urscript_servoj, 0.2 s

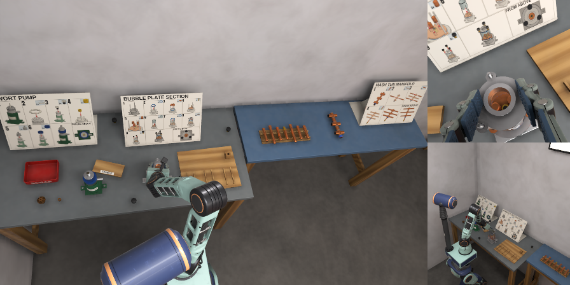R joints 40 16 60 143 70 -32 128, 481 45 175, 64 -13 -76, -20 -98 -1, 53. Torso joints 354. Base. Camera -142 161 1598, 44 -25 -86, -20 -96 18
servoj([0.6916, 0.2825, 1.0462, 2.4989, 1.2299, -0.5624, 2.2327])
rq_move(156)
set_torso([0.354])
set_base([0.000, 0.000, 0.0000])

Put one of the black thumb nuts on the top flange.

servoj([0.7070, 0.1990, 1.0542, 2.4760, 1.3493, -0.4861, 2.1374])
set_base([0.000, 0.000, 0.0001])
